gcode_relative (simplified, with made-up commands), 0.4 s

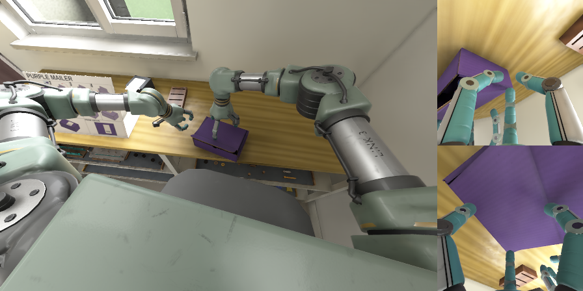R 501 117 131, 0 0 -100, -37 93 0, 118, tips 0 -67 147, 58 33 147, -58 34 147. L 502 294 113, 47 -19 -86, 39 92 0, 25, tips 0 19 147, 18 -10 147, -19 -11 147. Base. Head 15 59. Camera 92 21 666, 49 13 -86, 26 -97 0

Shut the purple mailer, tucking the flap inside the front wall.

T1 G91 G1 X-23.9 Y6.4 Z-1.4 A0.2 B1.7 C0.0 S117.9
T2 G91 G1 X52.4 Y-8.1 Z-2.3 A2.2 B1.6 C-15.7 S9.2
T2 M100 (thumb) 0.0 -3.9 -1.0
T2 M100 (index) -2.7 1.4 -1.3
T2 M100 (middle) 3.1 2.0 -1.3
